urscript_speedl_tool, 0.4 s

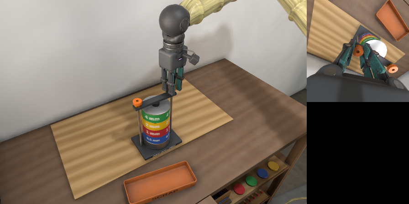R 52 482 641, 0 100 0, -72 0 -70, 24. Base. Camera 748, -2 65 76, 100 3 0

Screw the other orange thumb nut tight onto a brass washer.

speedl(in_tool([0.000, 0.000, -0.001, 0.00, 0.00, 2.00]), a=5)
rq_move(222)
set_base([0.000, 0.000, 0.000])
